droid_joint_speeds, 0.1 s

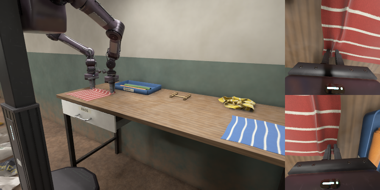R joints 58 12 -97 56 -59 -18 41, 483 -67 864, 1 0 -100, 100 0 1, 9. L joints 57 25 -96 65 -58 -19 36, 475 153 864, 0 0 -100, -100 0 0, 17. Torso joints 946. Base. Camera -428 -956 1202, 80 53 -28, 56 -83 0

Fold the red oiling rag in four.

[0.00, 0.00, 0.00, 0.00, 0.00, 0.00, 0.00, 0.94, -0.01, 0.03, 0.00, 0.07, 0.00, -0.03, 0.03, 0.87, 0.000, 0.000, 0.000, 0.00]
